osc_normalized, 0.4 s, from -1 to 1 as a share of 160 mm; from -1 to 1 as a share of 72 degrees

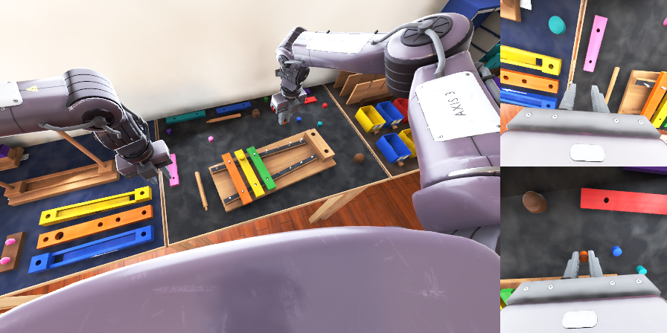R 616 -241 796, 0 0 -100, 26 -97 0, 17. L 415 189 862, 0 0 -100, 23 -97 0, 30. Base. Camera 123 -13 1364, 48 -9 -87, -19 -98 0

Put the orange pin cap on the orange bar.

[-0.341, 0.509, 0.287, 0.000, 0.000, -0.003, 1.00, 0.000, 0.000, 0.000, 0.000, 0.000, 0.000, 0.46, 0.000, 0.000, 0.000]
